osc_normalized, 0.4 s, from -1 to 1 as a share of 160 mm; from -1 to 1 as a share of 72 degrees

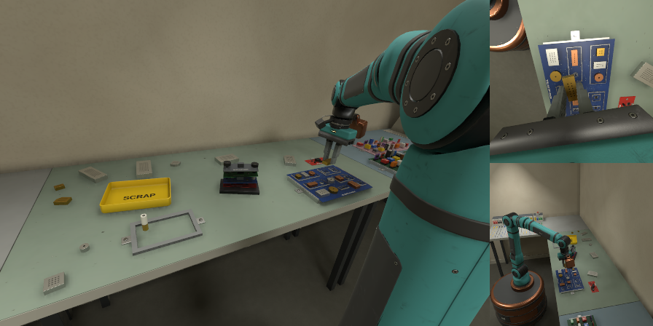R 419 -465 128, 1 1 -100, 100 -6 0, 20. Base. Camera 80 244 436, 67 -60 -44, -64 -77 8

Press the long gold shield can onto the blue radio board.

[-0.218, -0.201, -0.344, -0.001, 0.000, -0.071, 1.00, 0.000, 0.000, 0.000]
